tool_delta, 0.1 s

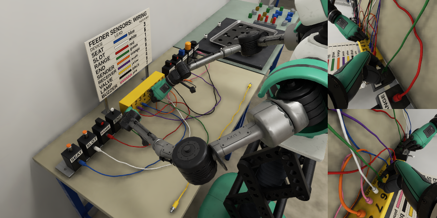R -55 778 911, -47 71 52, -55 23 -81, 2, tips 15 36 124, 16 59 125, 7 45 63, -10 43 56, -22 42 51. L -180 778 721, -62 73 28, -55 -15 -82, 2, tips 16 -36 123, 16 -60 125, 7 -45 63, -10 -43 56, -22 -42 51. Base. Camera 840, 0 69 73, 100 1 0

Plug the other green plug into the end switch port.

R495499505500500500498t502527488i505474488m500500501r500500501l501499501 L495500505500500500498t502473488i505526487m500500500r500500500l501500501 B500500500
